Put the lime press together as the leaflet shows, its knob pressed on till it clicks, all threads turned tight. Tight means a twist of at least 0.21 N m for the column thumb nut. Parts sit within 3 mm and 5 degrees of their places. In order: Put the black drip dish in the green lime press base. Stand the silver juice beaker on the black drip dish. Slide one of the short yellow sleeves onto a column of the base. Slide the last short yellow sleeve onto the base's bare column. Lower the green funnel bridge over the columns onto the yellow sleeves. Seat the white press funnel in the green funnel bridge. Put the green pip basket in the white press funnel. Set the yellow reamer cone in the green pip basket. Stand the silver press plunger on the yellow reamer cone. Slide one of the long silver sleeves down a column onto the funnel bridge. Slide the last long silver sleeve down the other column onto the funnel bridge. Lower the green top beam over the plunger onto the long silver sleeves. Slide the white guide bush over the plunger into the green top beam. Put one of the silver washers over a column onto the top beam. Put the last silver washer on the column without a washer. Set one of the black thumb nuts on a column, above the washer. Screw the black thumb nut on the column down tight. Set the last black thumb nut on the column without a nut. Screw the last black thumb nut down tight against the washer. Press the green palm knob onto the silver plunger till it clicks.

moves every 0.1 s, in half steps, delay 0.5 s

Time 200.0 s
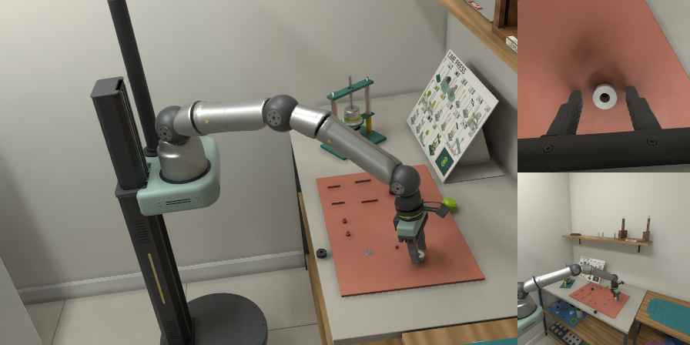C532 R569760543515599492453500412050e490671597

R497430520
R495416546e493422543
R491414573
R486420593
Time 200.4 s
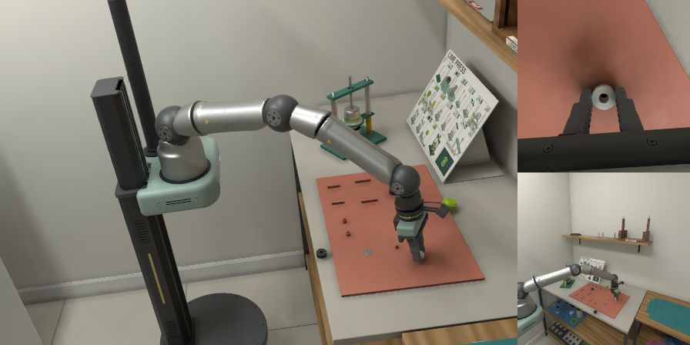C532 R569759543515599492453500412026e490671596

R485428603
R485436609
R486440613502498502500
R484444615
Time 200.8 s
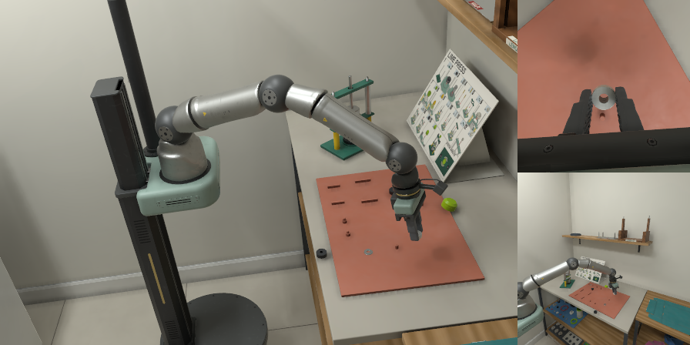C532 R568744550516598491453500412026e489659602

R484446615
R486446615
R486444613
R486446613
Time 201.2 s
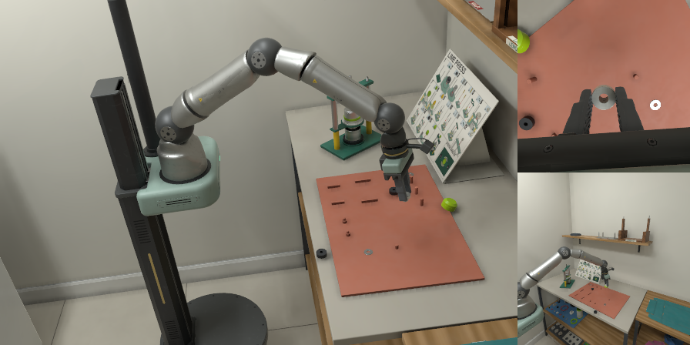C532 R565728573516598491453500412026e484639617

R486446613
R486446613
R484446615500498502500
R486446615
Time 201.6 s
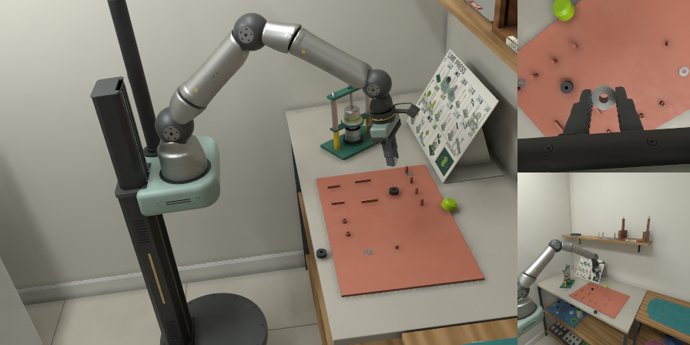C532 R562716599516598492454500411026e476626632

R486448615
R486448615
R486450617
R486454617
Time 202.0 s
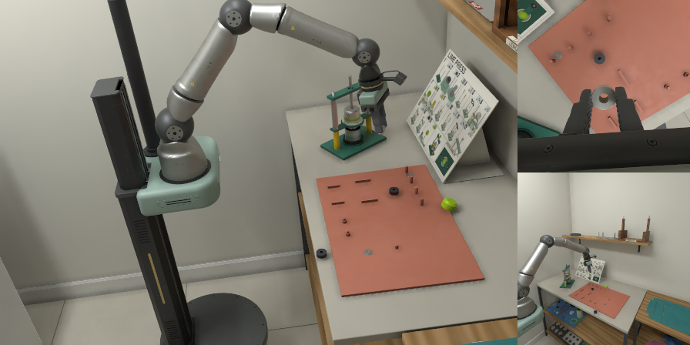C532 R559704624515598492454500411026e467618644

R484460619
R482464621
R482474621500498500500
R482486623e495512550
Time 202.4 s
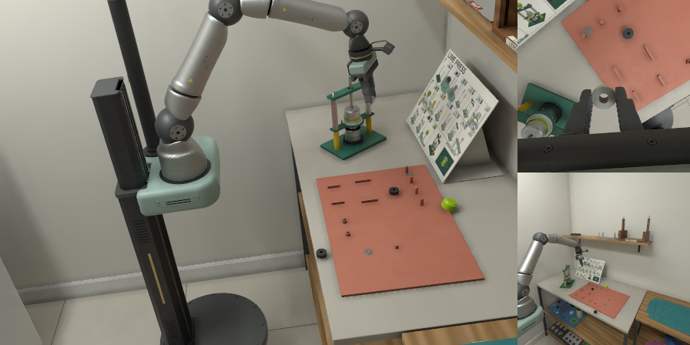C532 R555692649515599492455499411026e459613653

R484504617
R485520603
R489534573
R493542541
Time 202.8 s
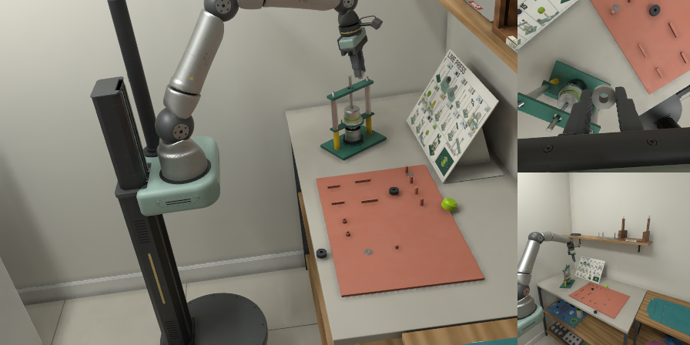C532 R552684676515599492455499411026e456613661

R497534516
R500516504
hold
hold
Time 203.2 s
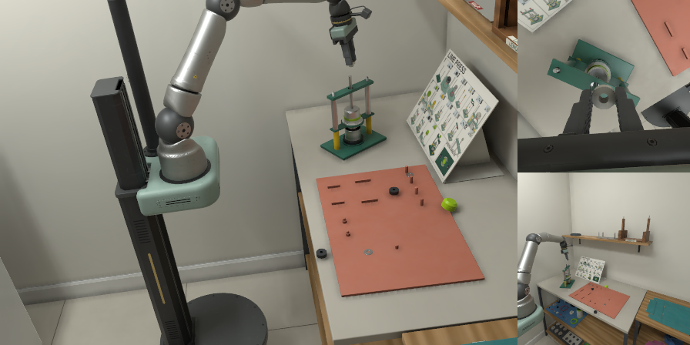C532 R548686700515599492455499411026e455616672

hold
R500502498
R500506500
R502510500
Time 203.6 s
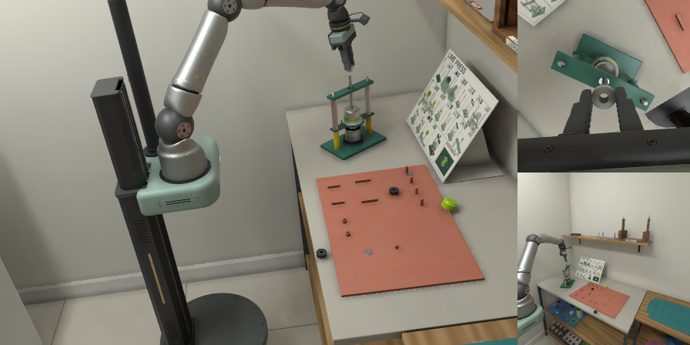C532 R548691703515599492455499411026e456618675

R502512500
R500512498
R500510498
R500510500
R500512500
R500510500
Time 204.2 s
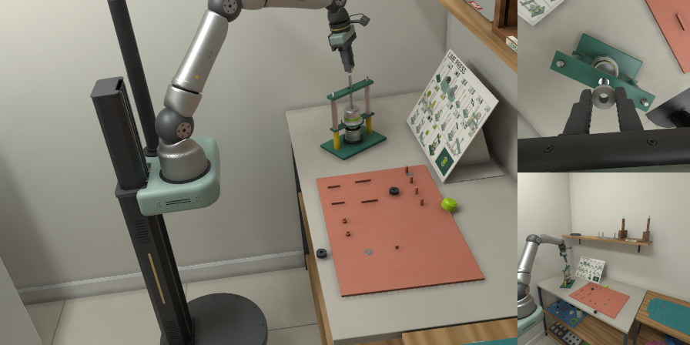C532 R548693703515599492455499411026e457618675

R500510500
R500512500
R500512500
R500510500
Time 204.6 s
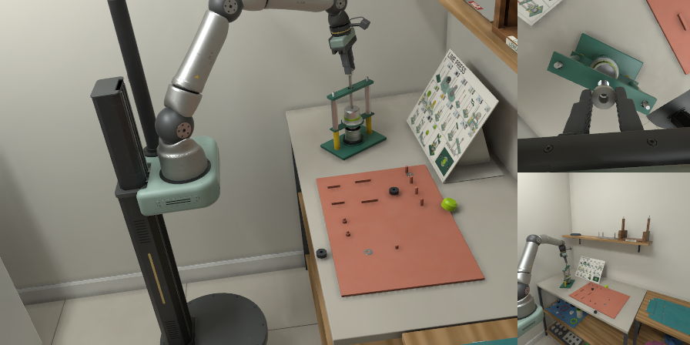C532 R548695703515599492455499411026e457618675

R500510500
R500510500
R500510502
R500512502
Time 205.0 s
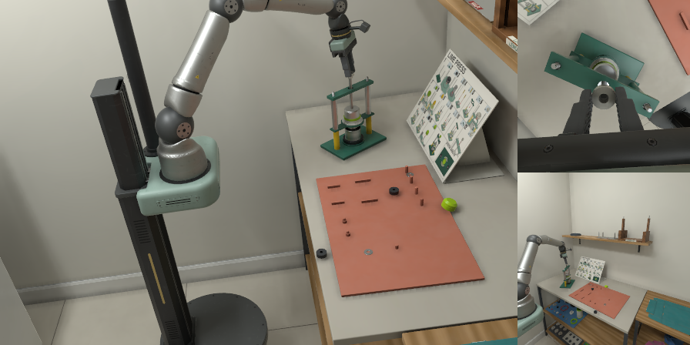C532 R548698703515599492455499411026e457619675

R500512500
R498512500
R498512502
R500510502
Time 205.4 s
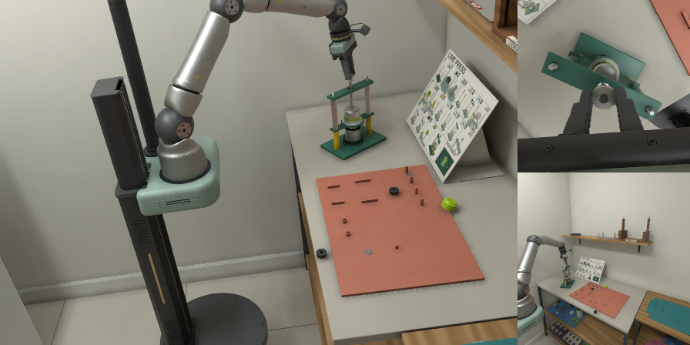C532 R548700703515599492455499411026e458619676

R500510502
R500510500
R500512500
R500512500
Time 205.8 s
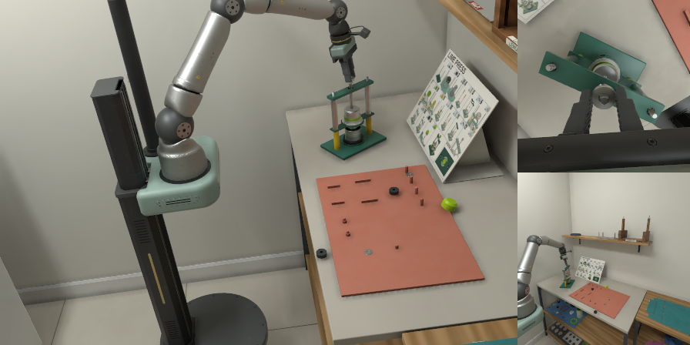C532 R548702703515599492455499411026e458620676

R500510500
R500510500
R500512500
R500512500
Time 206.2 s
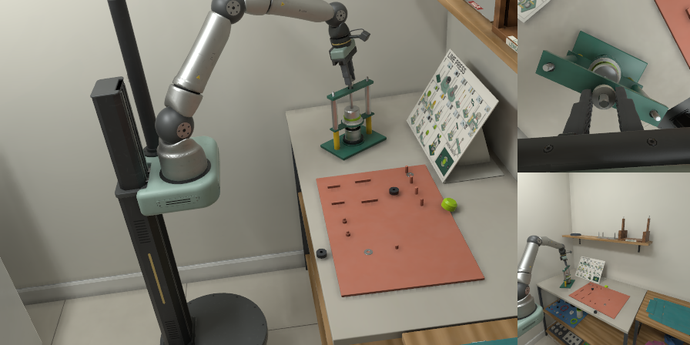C532 R548705703515599492455499411026e458620677

R500510500
R500508500
hold
hold
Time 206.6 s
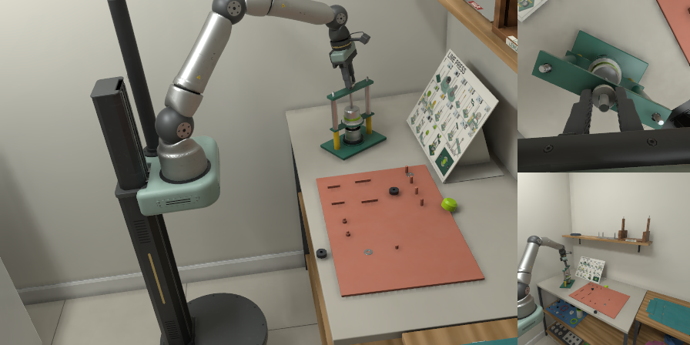C532 R548707703515599492455499411026e459621677

R500502500500500500514
hold
hold
hold
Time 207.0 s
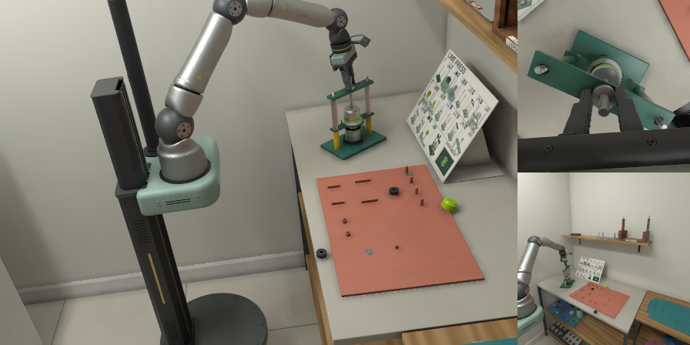C532 R548709703515599492455499411026e459621677

R500484500
R500454500
R500428498
R499422492
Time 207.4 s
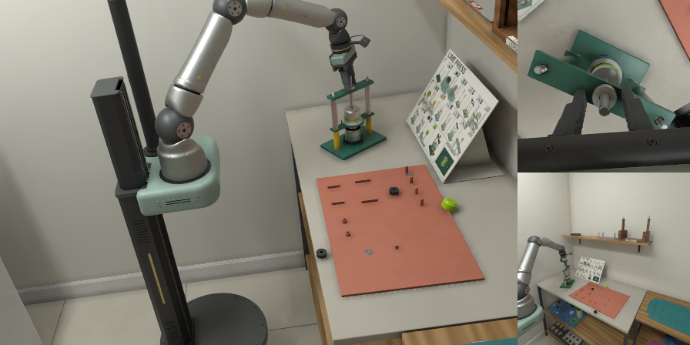C532 R548709703515599492455500411040e459621677

R500434470
R498454438502500502500
R498478406
R496498384
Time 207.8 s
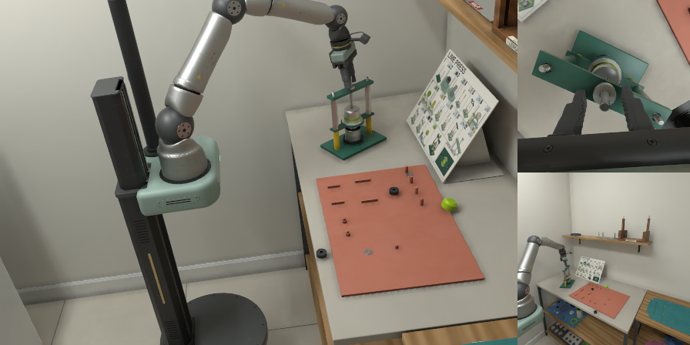C532 R548705703515599492455500411040e458620676

R495514372500502504500
R493526370502502504500
R493534372502500504500
R491540374502500504500
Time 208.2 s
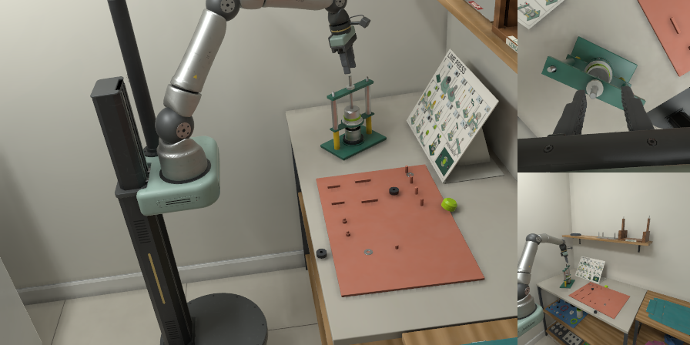C532 R547691696515599493455500410040e455615671

R492546376502500504500
R490554378500502504500
R488558381500502504500
R488562385502500504500
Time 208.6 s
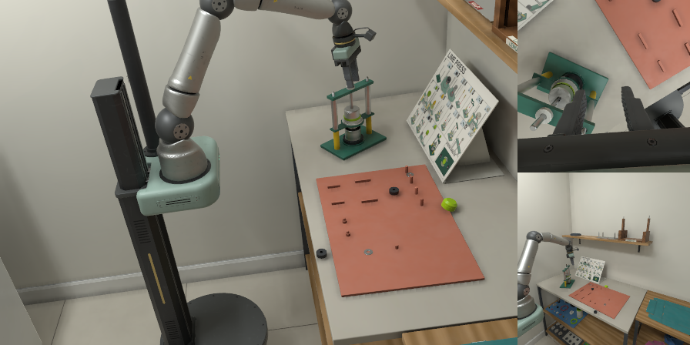C532 R546693669513599494455500411040e453610660

R488566385502500504500
R490568384502500504500
R490568386502502506500
R490566384e545536453
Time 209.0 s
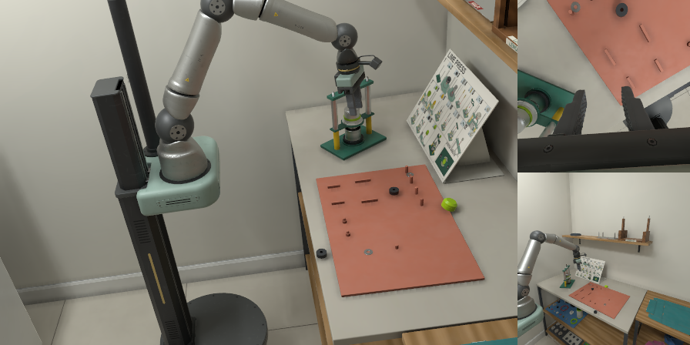C532 R544703642510599495454500411040e455610651

R492564386500500504500
R492562386502500504500
R492564384
R494564382500502502500
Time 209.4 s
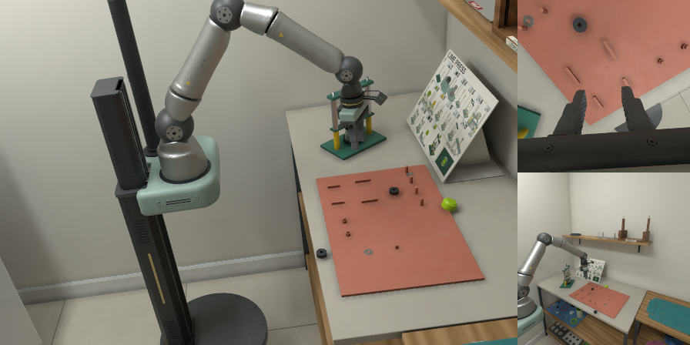C532 R542718616507600497454501411040e463614641

R494562384500502502500
R494562388502500502500
R495552402
R499540426
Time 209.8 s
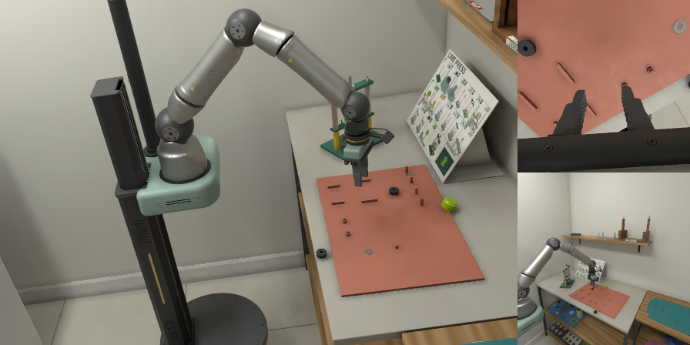C532 R540732591503600499454500411040e472623628

R499522458498500500500
R499508482
R500502496
R500500500500500500500
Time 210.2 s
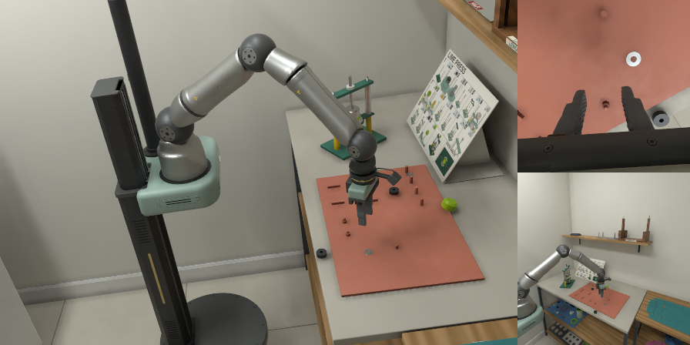C532 R538746566501600500453501412040e480636612

R500500502
hold
R500516504500500500493
R500544506
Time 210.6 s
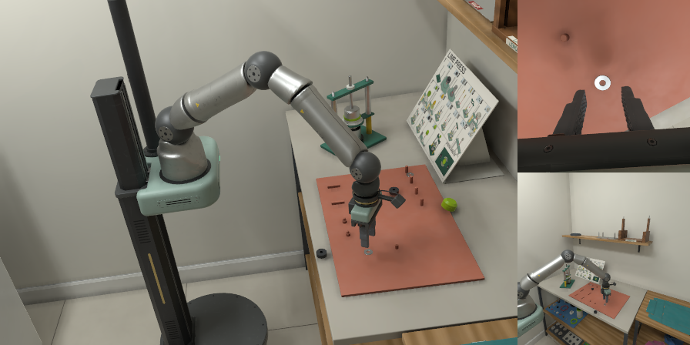C532 R538752555500600500453500412040e481643605

R500556506
R500544502
R500524500
R500510500
hold
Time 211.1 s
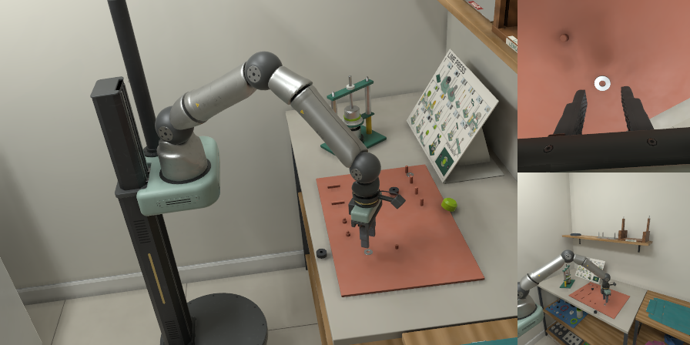C532 R538753555500600500453500412033e482643604

hold
R498502500500500500497
hold
R500502500500500502497
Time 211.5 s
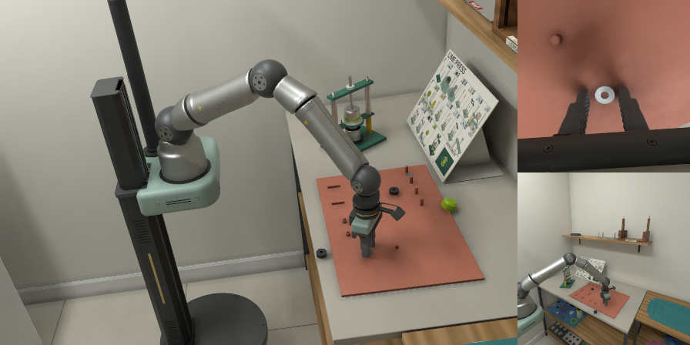C532 R538763556500600500453500412033e484649603

hold
R500502500500500500497
hold
R500502500500500500497
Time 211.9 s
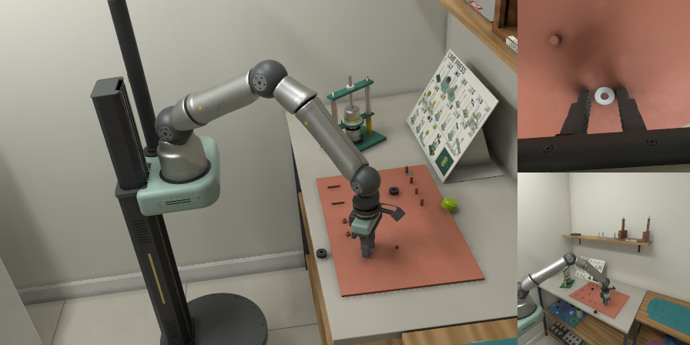C532 R538763556500600500453500412030e484648603

hold
R500502500500500500497
hold
hold
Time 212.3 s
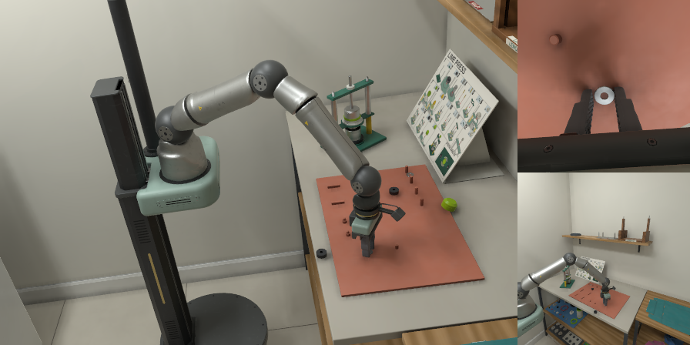C532 R538763556500600500453500412024e484649603

hold
R502470504500500500504
R503436512
R507414538
R511410567
R514414593
R515424607
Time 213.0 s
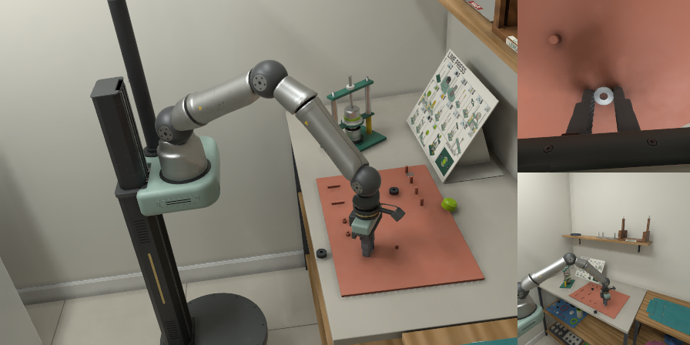C532 R538762556500600500453500412022e484649603

R518434615
R518438619
R518442621
R518444621
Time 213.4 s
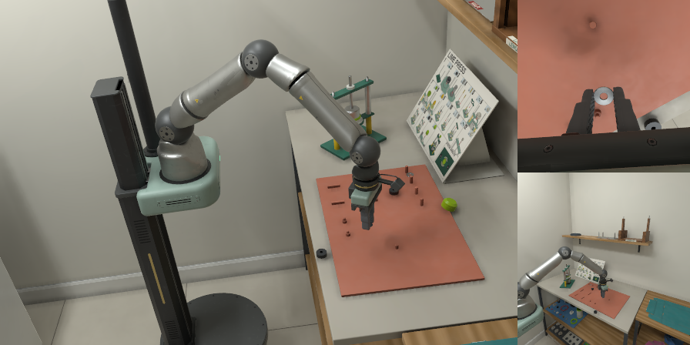C532 R540744566500600500453500412022e480637611

R518444621e476474564
R518442621502498500500e478478562
R520442621e478482554
R520442621
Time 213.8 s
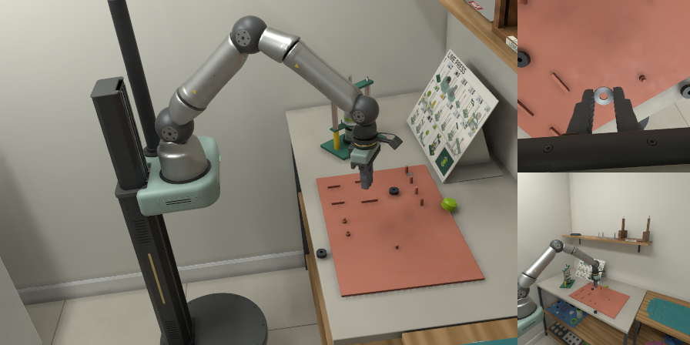C532 R544729592500600500453500412022e475626626

R520442621500500500500
R518442619
R518442619
R520442621
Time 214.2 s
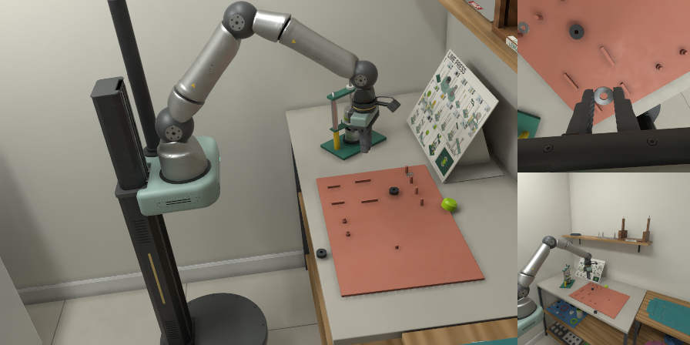C532 R548716619500600500454500411022e469619640

R522446623500498500500
R522452623
R521460625
R521466627
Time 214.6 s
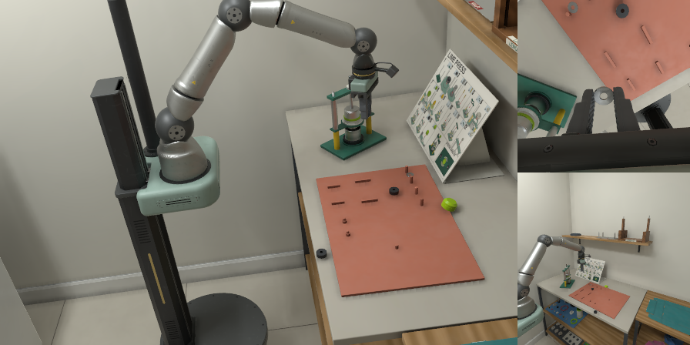C532 R552703645500600500454500411022e466617650

R523478631
R525492631
R522510619
R519526601
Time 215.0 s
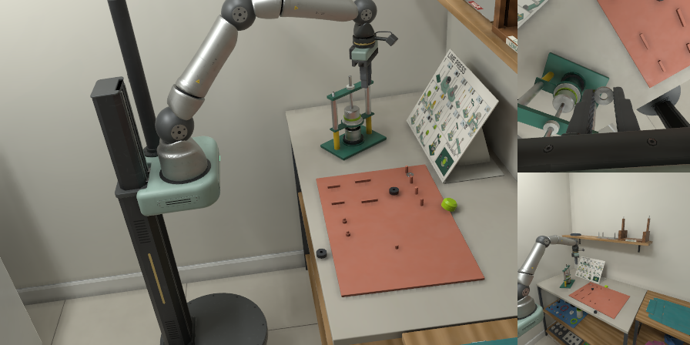C532 R557692673500600500455500411022e467620660

R513538567
R508542534
R503526512
hold
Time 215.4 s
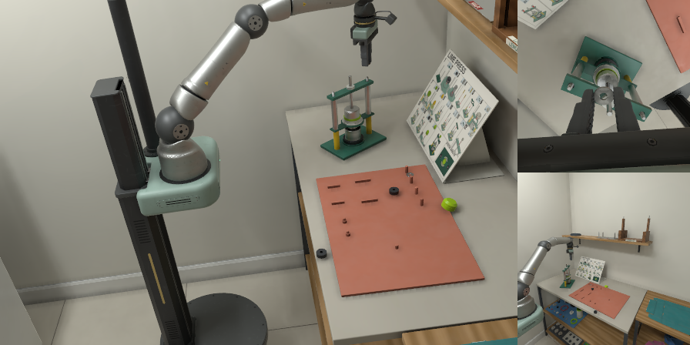C532 R561688701500600500455500411022e474632671

R500500500
hold
hold
hold
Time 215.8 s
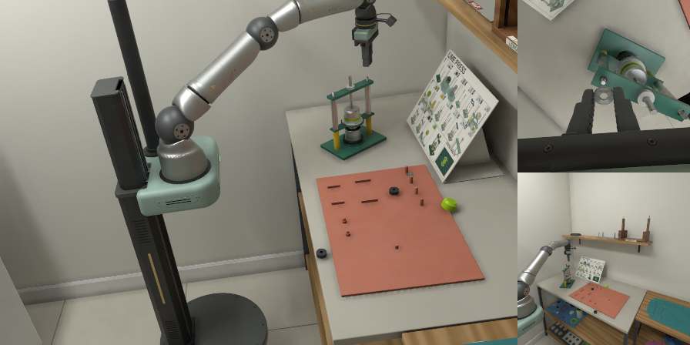C532 R564695713500600500455500411022e480644679

R500502500
R498508500
R498512500
R498510502
R498510502
R498512500
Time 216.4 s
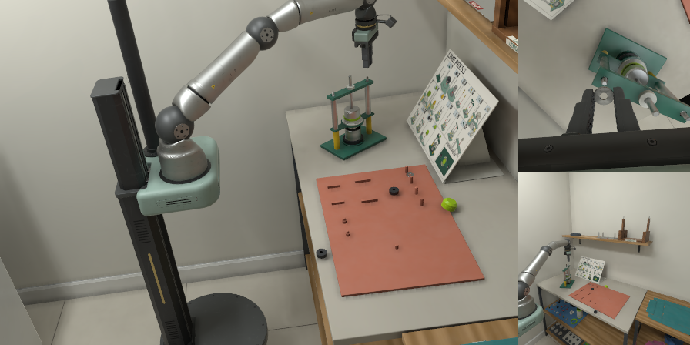C532 R564696714500600500455500411022e480644679

R498512500
R498512500
R500512500
R500510500
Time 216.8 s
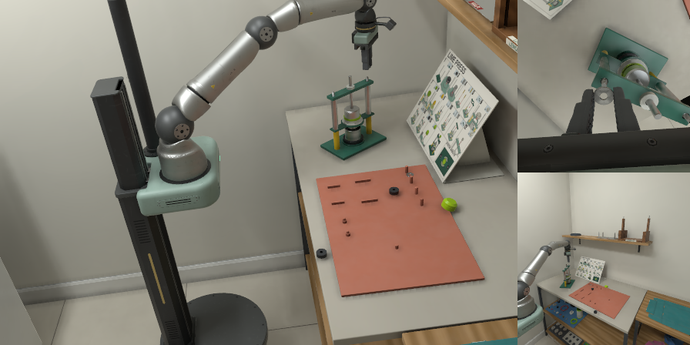C532 R563698714500600500455500411022e480644679

R500512500
R498510500
R500512500
R500510500
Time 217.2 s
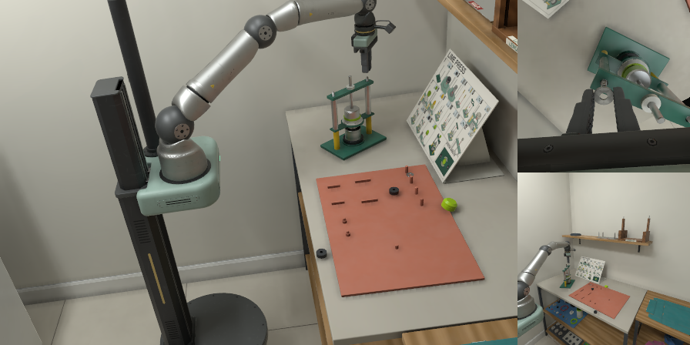C532 R563701714500600500455500411022e479643679

R500512500
R500510500
R500512500
R500512500
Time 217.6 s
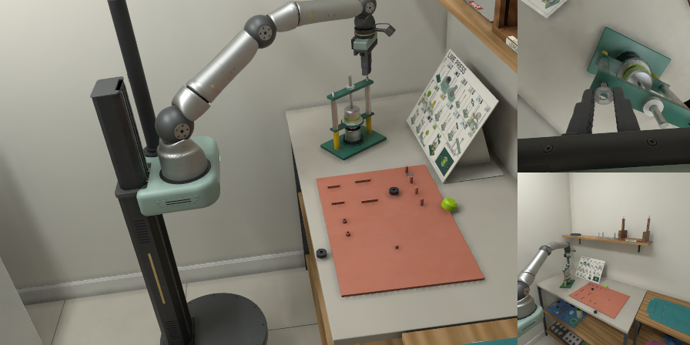C532 R563703714500600500455500411022e479643679

R500512500
R500512500
R500510500
R500510500
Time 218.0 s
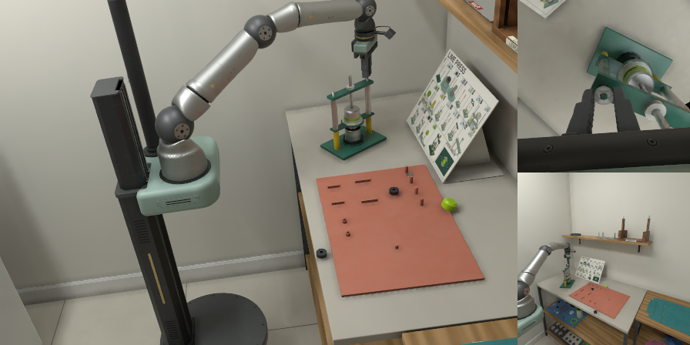C532 R563705714500600500455500411022e479643680

R500508500
R500504500
hold
hold
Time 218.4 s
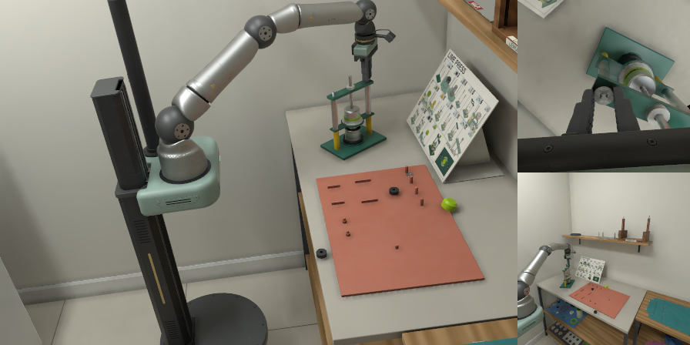C532 R563708714500600500455500411022e479643680

R500500500500500500514
hold
hold
hold
R500486500
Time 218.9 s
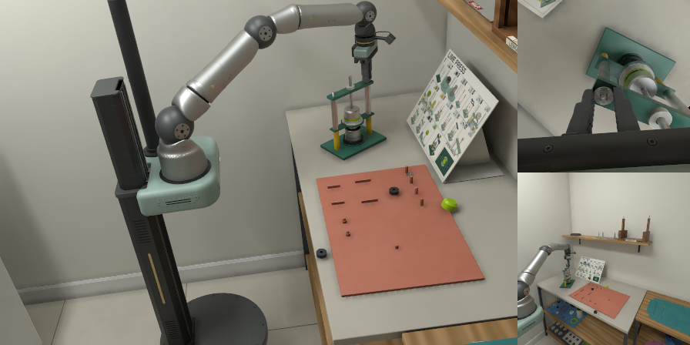C532 R563709714500600500455500411022e479643680

R500462498
R505450486
R510456465500502500500
R516474439500504500500
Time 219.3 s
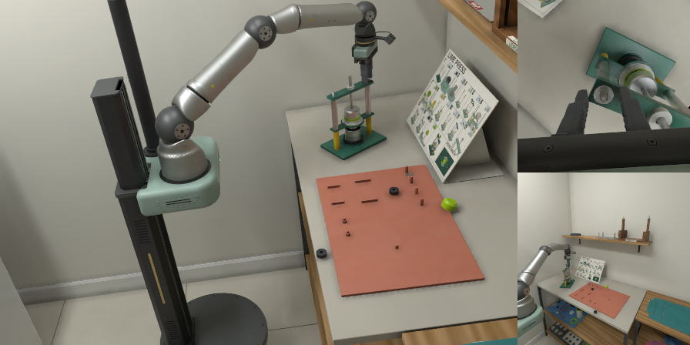C532 R563709714500600500455500411036e479643680

R524494410500506500500
R531522392500510500500
R533548392500512500500
R529566400500512500500
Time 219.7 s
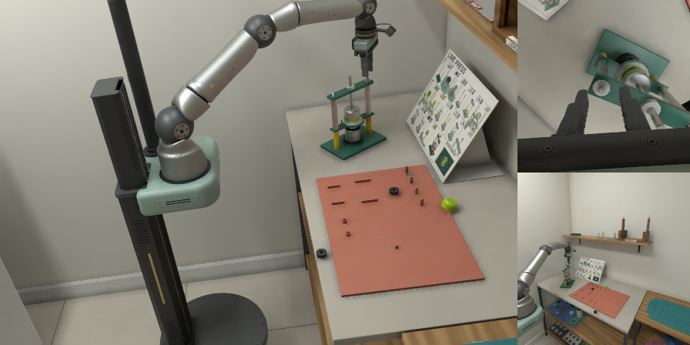C532 R564702712501600500455500411036e479642679

R530580406500512500500
R530588408500512500500
R528590412500512500500
R526590416500512500500
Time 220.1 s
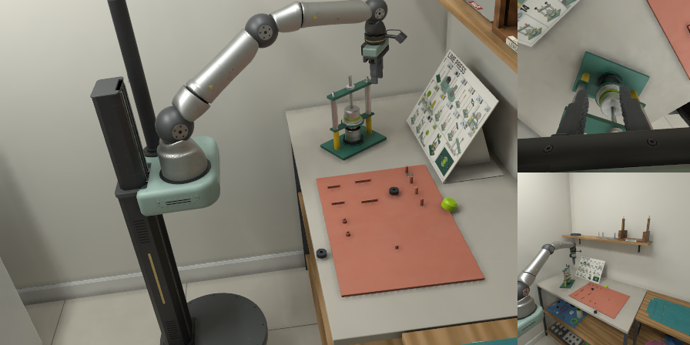C532 R569703691501600500449500414036e481639671

R528592416500512500500e534552472
R528590418500512500500
R527588422500510500500
R521576430500506498500
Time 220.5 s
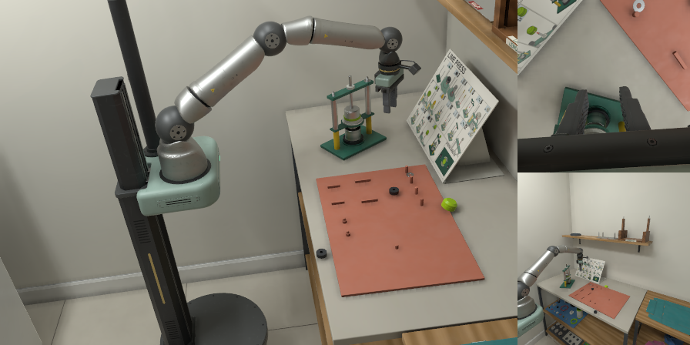C532 R576721671500600500442500419036e486643662

R517558449500504498500
R510534469
R505516488
hold
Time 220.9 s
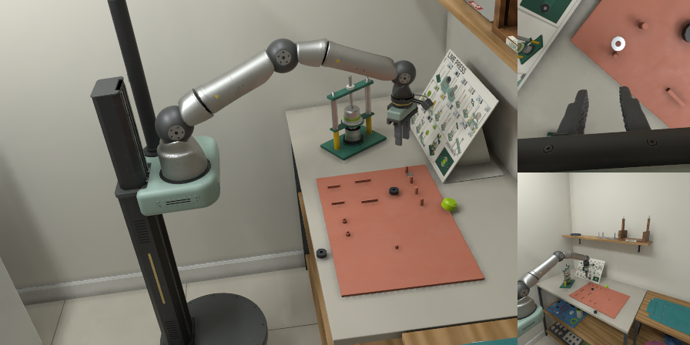C532 R582741652500600500434500425036e494655655

R500498500
hold
R498516500500502500500
R498544500
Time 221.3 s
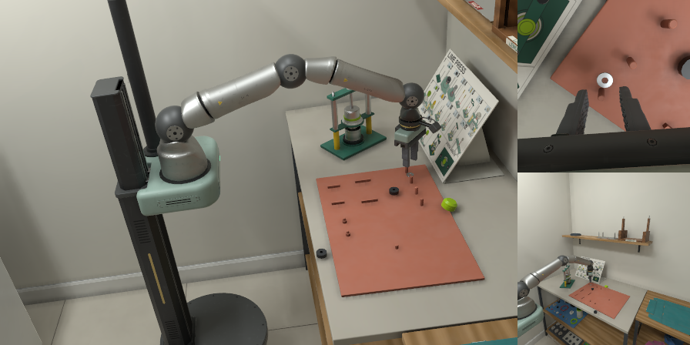C532 R585752643500600501432500426036e499665649

R500556500498502502500
R500544498
R500526500
R500510500
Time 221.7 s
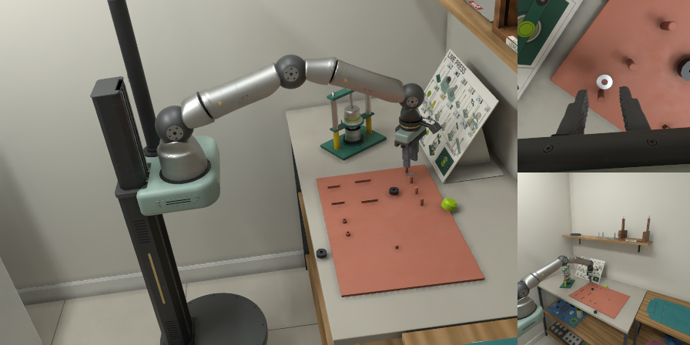C532 R585752642500600500432501426036e499665648

R500502500
hold
hold
hold
